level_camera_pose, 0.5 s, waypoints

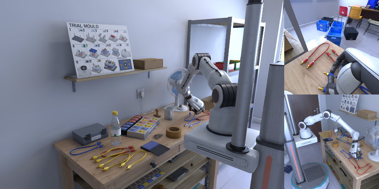R 463 610 1737, 3 87 49, 92 17 -36, 1, tips 24 50 155, 26 79 157, 9 64 89, -15 61 80, -31 59 73. Base. Camera 641, 0 25 97, 100 0 0
R616653684503587549592517464001t500500500i500500500m500500500r500500500l500500500 B500500500

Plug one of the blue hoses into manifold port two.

R612636682509578562592517464000t502518491i503483490m500500501r500501500l500500499
